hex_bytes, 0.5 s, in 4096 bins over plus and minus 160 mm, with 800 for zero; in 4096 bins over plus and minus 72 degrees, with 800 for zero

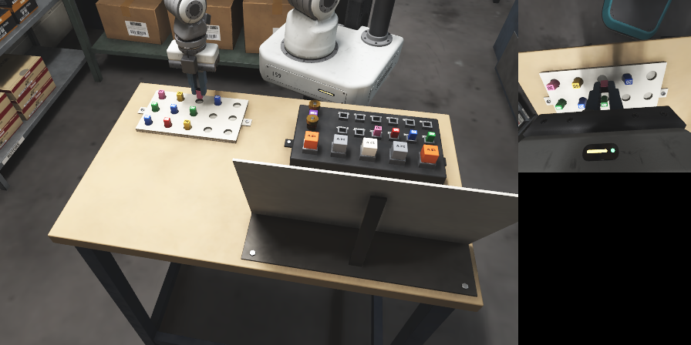R -161 628 813, 0 100 0, 98 0 -18, 13. Base. Camera 679, -1 76 65, 100 2 0

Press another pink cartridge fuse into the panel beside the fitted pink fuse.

6B9D46672800800800FFF800800800
